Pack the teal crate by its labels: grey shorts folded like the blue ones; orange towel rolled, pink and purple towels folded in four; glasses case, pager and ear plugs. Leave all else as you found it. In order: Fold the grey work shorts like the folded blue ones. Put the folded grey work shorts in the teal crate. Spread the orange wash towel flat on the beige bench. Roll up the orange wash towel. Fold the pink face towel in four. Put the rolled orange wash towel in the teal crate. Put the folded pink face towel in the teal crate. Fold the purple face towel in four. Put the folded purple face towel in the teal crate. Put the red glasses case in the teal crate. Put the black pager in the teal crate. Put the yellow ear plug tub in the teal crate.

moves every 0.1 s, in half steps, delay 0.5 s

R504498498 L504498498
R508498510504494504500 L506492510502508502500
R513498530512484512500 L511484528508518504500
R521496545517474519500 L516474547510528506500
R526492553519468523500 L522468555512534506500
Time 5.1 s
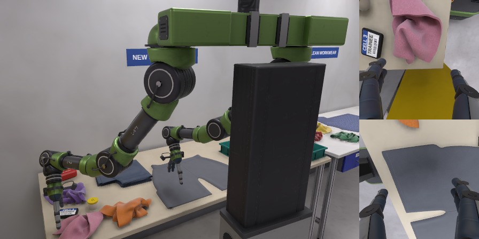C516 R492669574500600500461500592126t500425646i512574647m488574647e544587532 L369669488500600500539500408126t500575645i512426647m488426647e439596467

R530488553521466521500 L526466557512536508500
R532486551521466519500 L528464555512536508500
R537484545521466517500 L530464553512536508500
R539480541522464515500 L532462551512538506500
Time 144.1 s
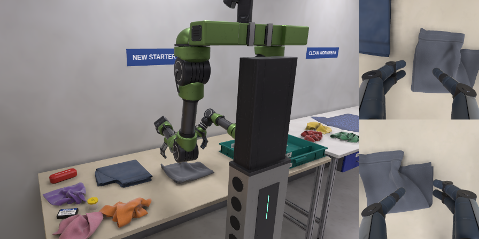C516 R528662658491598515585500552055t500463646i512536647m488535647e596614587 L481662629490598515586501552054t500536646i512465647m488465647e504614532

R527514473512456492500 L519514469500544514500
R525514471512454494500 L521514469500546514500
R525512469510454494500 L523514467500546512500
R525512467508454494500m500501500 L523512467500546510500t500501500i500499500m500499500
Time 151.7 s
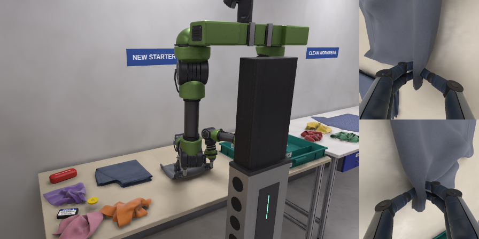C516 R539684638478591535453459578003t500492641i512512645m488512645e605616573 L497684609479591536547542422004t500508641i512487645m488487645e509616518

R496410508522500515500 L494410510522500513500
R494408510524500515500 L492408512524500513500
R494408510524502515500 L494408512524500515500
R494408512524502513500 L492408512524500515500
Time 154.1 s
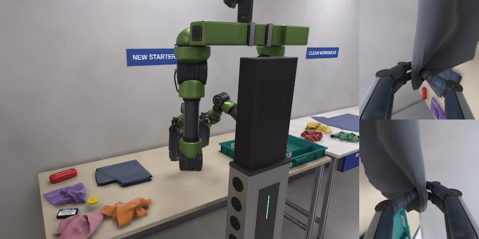C516 R534612646454547575476412540003t500493640i512512645m488512645e614615567 L491612619454547576524588459003t500507640i512487646m488487646e509615510

hold
hold
hold
hold
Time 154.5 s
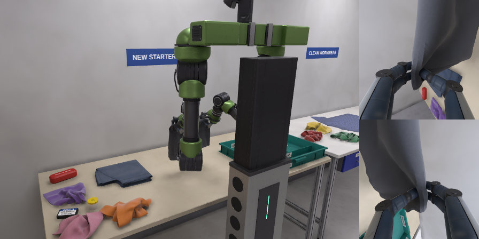C516 R534612646453547575476412540003t500493640i512512645m488512645e614615566 L491612619454547576524588460003t500507640i512487646m488487646e509615510

hold
hold
hold
hold
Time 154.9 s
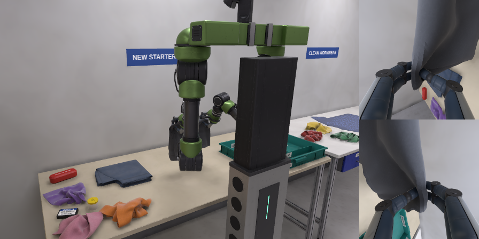C516 R534612646453547575476412540003t500493640i512512645m488512645e614615566 L491612619454547576524588460003t500507640i512487646m488487646e509615510

hold
hold
hold
hold
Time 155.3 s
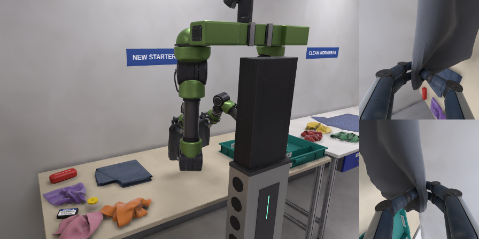C516 R534612646453547575476412540003t500493640i512512645m488512645e614615566 L491612619454547576524588460003t500507640i512487646m488487646e509615510

hold
hold
hold
hold
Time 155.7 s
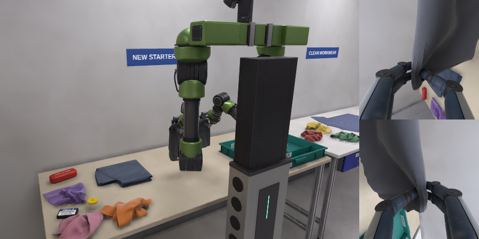C516 R534612646453547575476412540003t500493640i512512645m488512645e614615566 L491612619454547576524588460003t500507640i512487646m488487646e509615510

hold
hold
hold
hold
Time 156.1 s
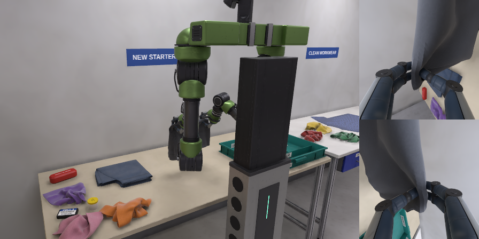C516 R534612646453547575476412540003t500493640i512512645m488512645e614615566 L491612619454547576524588460003t500507640i512487646m488487646e509615510

hold
B500496500
B500489500
B500482500
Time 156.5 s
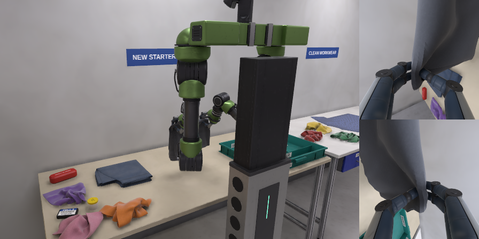C516 R534612646453547575476412540003t500493640i512512645m488512645e614615566 L491612619454547576524588460003t500507640i512487646m488487646e509615510

B500476500
B500469500
B500463500
B500457500
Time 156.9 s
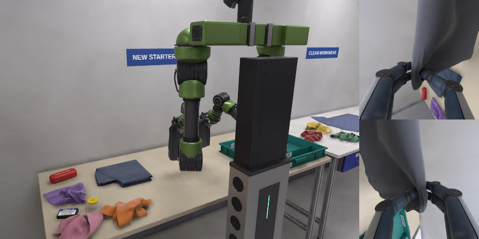C516 R535612647454547575476412540003t500493640i512512645m488512645e616615568 L492612619454547576524588460003t500507640i512487646m488487646e510615511

B500452500
B500448500
B500444500
B500440500
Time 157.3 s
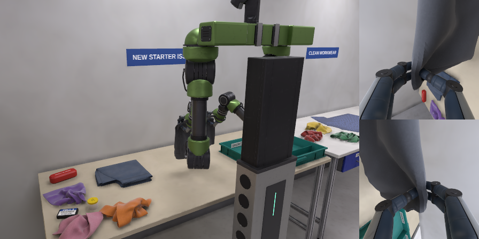C516 R547612654454547575476412540003t500493640i512512645m488512645e628615574 L504612626454547576524588460003t500507640i512487646m488487646e522615518

B499437500
B499435500
B500434500
B500433500
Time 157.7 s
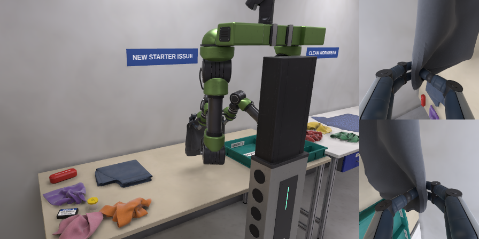C516 R563612664454547575476412540003t500493640i512512645m488512645e642615583 L520612636454547576524588460003t500507640i512487646m488487646e536615526

B500433500
B500434500
B500435500
B500437500
